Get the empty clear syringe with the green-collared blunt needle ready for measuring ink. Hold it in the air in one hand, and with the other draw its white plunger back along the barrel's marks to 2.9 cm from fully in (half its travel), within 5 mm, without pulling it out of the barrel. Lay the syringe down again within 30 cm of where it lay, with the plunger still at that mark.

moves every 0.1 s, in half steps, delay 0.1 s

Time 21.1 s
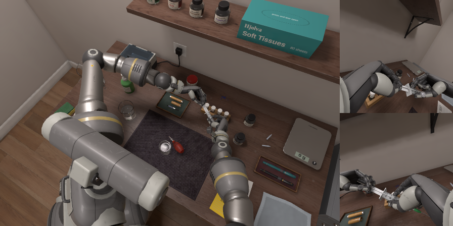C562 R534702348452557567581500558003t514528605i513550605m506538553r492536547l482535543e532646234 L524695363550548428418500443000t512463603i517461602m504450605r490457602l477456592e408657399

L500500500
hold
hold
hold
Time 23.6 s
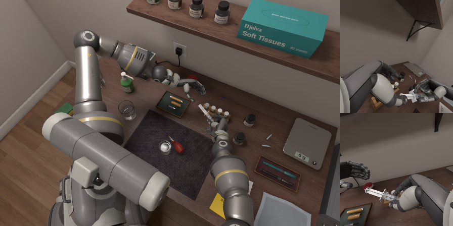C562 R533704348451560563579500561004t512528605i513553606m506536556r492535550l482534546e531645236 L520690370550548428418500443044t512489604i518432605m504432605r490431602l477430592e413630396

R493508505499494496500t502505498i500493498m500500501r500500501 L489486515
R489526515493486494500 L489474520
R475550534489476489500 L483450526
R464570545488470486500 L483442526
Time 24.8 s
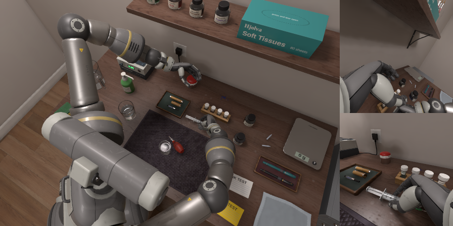C562 R525738361446580526544500590004t513528605i513552606m506537556r491535550l482534546e522663263 L514674379550548428418500443045t512489604i518432605m504432605r490431602l477430592e416605383

R500508500i501494498m500500501e499512498 L498500501
Rr500500501e501508497
hold
hold
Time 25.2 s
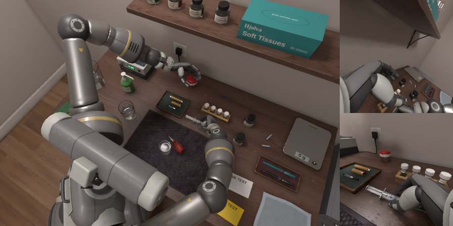C562 R525739361446580526544500590004t514528605i513552605m506537557r491535551l482534546e522666263 L514674379550548428418500443045t512489604i518432605m504432605r490431602l477430592e416605383

hold
hold
L502500499
Rt499506498i501493498r500500499
Rt499507498i501492498m500500499 L502500499
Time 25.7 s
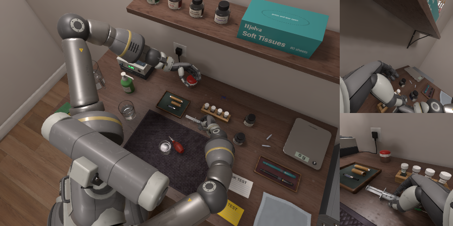C562 R525739361446580526544500590004t514528605i513552605m506537557r491535551l482534546e522666263 L514674379550548428418500443045t512489604i518432605m504432605r490431602l477430592e416605383

hold
Rl500500499
Rr500501499
Rt500505499i501494499
Rt500501500i500498500r500500501l500500501
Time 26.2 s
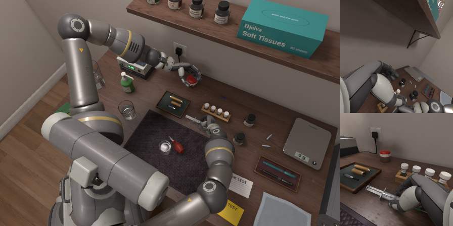C562 R525739361446580526544500590004t514528605i513552606m506537556r491535550l482534545e522666263 L514674378550548428418500443045t512489604i518432605m504432605r490431602l477430592e416605383

Rt500499500i500501500r500499501
hold
Rt500499500
Rt500499500i500501500
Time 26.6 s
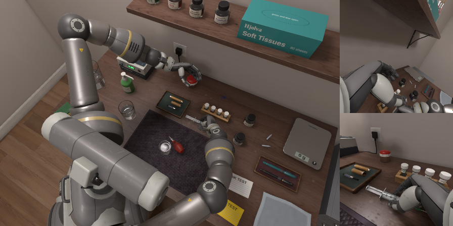C562 R525740361446580526544500590006t514527605i513554606m506537556r492534551l482534546e522666263 L514674378550548428418500443045t512489604i518432605m504432605r490431602l477430592e416605383

Rt500496500i500504500
hold
hold
hold
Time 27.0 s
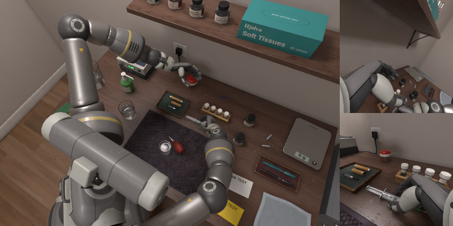C562 R525740361446580526544500590010t514524605i513557606m506537556r492534551l482534546e522666263 L514674378550548428418500443045t512489604i518432605m504432605r490431602l477430592e416605383

R500498500
R499488498t500496500i500503500m500500503r500500502l500500501
R499474496t499499500i500500499m500499504r500499502
R497454488501502502500t499496499i500503499m499500504r500499503l500500501e514464477
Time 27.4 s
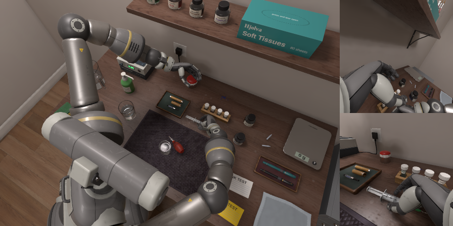C562 R525738361446580526544500590014t514521605i513559606m506537558r492534551l481534546e522665263 L514674378550548428418500443045t512489604i518432605m504432605r490431602l477430592e416605383

R497434477502506506500t499494500i500505500m499500503r500500502l500500501e523450461
R497422460506514509500t499491499i499509500m500500502r500500502l500500501
R497420443509522511500t500489500i500511500l500500501
R498426425510524513500t500489500i500510500m500500501r500500502l501499503
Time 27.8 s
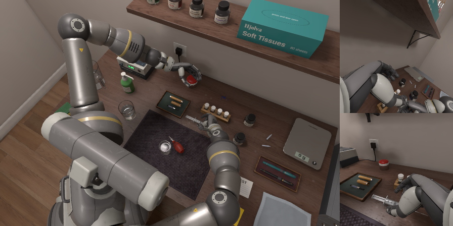C562 R524723354445577533551499586024t513515605i513565605m505537561r492534554l481534548e527654255 L514674379550548428418500443045t512489604i518432605m504432605r490431602l477430592e416605383

R499434416510524513500i500506500l501499502
R500442418510524513500t500496500
R498452430510522513500e508476408
R497466449507518512500e507500426
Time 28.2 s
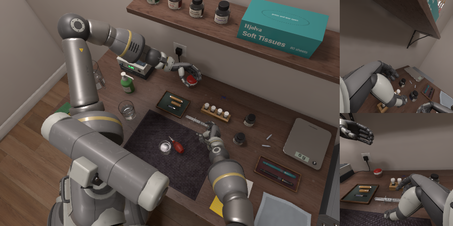C562 R524709337446569549566499575036t513506605i513573605m505537562r492534556l482533550e531641234 L514674378550548428418500443045t512489604i518432605m504432605r490431602l477430592e416605383

R499482470506514509500
R501494487502508506500
hold
R498498501500500500500
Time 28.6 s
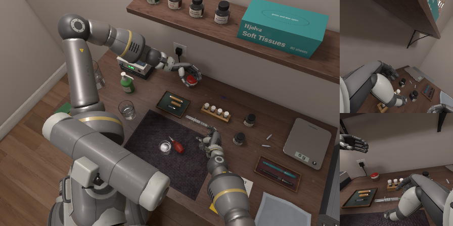C562 R524705332447564556573500569036t513506605i513573605m505537562r492534556l482533550e532642222 L514674378550548428418500443045t512489604i518432605m504432605r490431602l477430592e416605383

hold
R500502500
hold
hold
